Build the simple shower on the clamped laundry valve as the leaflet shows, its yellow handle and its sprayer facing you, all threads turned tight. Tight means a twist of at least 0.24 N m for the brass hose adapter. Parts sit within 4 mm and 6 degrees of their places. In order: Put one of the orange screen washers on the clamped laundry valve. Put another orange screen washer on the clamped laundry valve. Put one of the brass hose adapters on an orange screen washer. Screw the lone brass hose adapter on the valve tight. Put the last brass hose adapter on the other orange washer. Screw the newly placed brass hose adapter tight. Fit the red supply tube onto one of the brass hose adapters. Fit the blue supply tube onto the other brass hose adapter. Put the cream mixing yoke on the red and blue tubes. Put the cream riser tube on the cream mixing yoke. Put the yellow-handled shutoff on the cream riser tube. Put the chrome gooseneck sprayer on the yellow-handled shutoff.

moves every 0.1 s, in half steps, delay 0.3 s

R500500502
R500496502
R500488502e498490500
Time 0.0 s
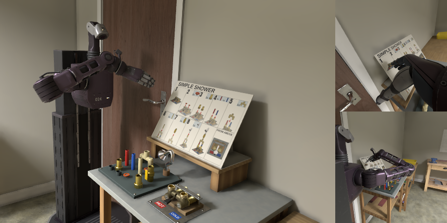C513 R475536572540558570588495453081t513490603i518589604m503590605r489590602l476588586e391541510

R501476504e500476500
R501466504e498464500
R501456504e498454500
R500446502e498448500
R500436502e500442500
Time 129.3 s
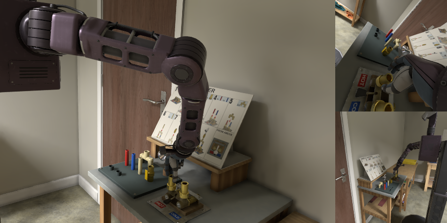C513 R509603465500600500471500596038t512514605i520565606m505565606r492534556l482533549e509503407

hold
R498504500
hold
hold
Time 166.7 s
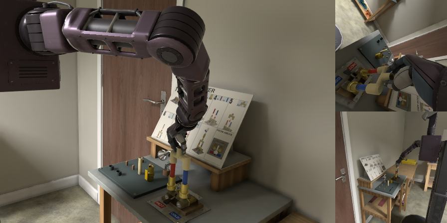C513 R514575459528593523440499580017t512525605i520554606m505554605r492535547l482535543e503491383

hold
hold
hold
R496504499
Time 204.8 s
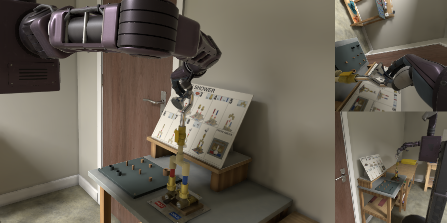C513 R514530459527580553428480567011t513527604i520550605m505550605r491536547l482535543e491489365

R498502500
hold
hold
hold
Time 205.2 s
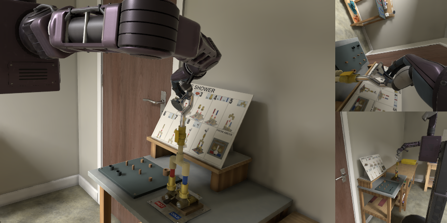C513 R514531459527580553428480567011t513527604i520550605m505550605r491536547l482535543e491489365

R498502502
R498508502
R498512502
R498512502
R498512502
R496510501
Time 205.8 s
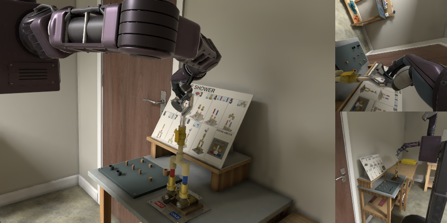C513 R514532459527580553428480567011t513527604i520550605m505550605r491536547l482535543e491489365

R496508501
R498504502
hold
hold
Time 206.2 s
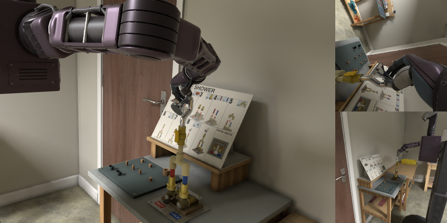C513 R514535459527580553428480567011t513527604i520550605m505550605r491536547l482535543e491490365

Rt501509498i500496499m500495498
Rt500503499i500499499m500498499
Rt500499500i500501500m500501500
Rt500497500i500503500m500503500
Rt500495500i500505500m500505500
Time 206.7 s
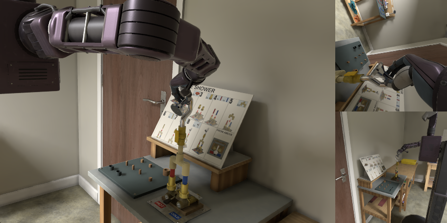C513 R514535459527580553428480567011t513527604i520550605m505550605r491536547l482535543e491490365

Rt500483500i501519500m500518500r500500503l500500502
Rt500474500i500528500m500527500r500499503l500499503
Rt500470499i499529500m500532500r500498506l500499505
Rr500500503
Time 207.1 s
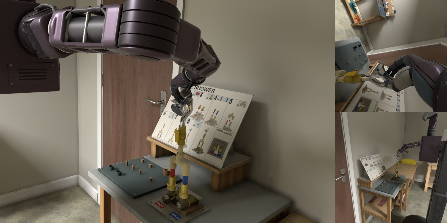C513 R514535459527580553428480567017t512523604i520553605m505553605r491536547l482535543e491490365

Ri500509498r500500503
Ri500504499r500500502l500500501
Rr500499503l500500501
R498500502r500500502
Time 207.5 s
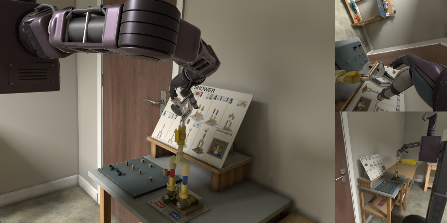C513 R514535459527580553428480567081t512493604i520586605m505586606r492534552l482533548e491490365

Rr500500501
Rl501500501
hold
hold
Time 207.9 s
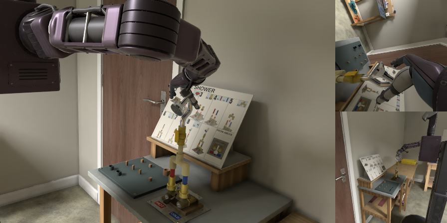C513 R514535459527580553428480567081t512490603i520589605m505590605r492534555l481534549e491490365

Rl500499501
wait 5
R498498502
R498496502
R496490499
R494484497
R495476495
R493470493
R493464491
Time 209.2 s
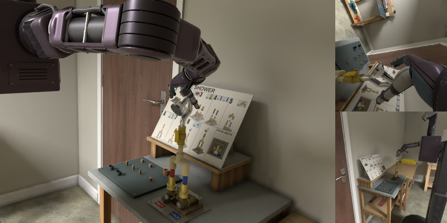C513 R514535459527580553428480567081t512490603i520589604m505590605r492534555l482533550e491490365

R491462491
R491460491
R491458491
R492456489
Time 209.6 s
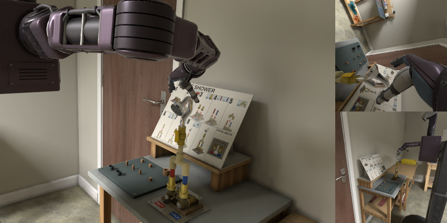C513 R513529458527580553428480567081t512490603i520589604m505590605r492534555l482533550e489490363

R492454489
R492454489
R492456489
R495470493
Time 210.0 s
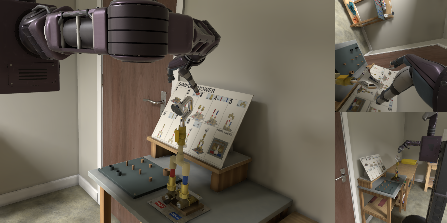C513 R512521455527580553428480567081t512490603i520589604m505590605r492534555l482533550e487491360

hold
R498498502
hold
hold
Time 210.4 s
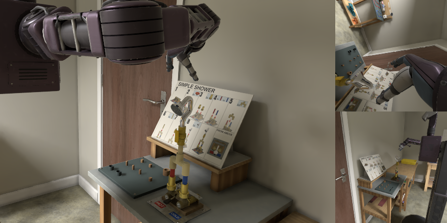C513 R511513453528580553428480567081t512490603i520589604m505590605r492534555l482533550e486491359

hold
hold
hold
hold
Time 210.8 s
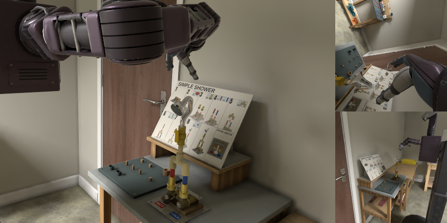C513 R511513453527580553428480567081t512490603i520589604m505590605r492534555l482533550e486491359

hold
hold
hold
hold
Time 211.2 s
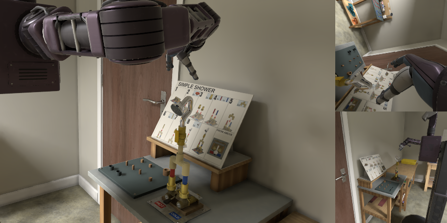C513 R511513453527580553428480567081t512490603i520589604m505590605r492534555l482533550e486491359

done
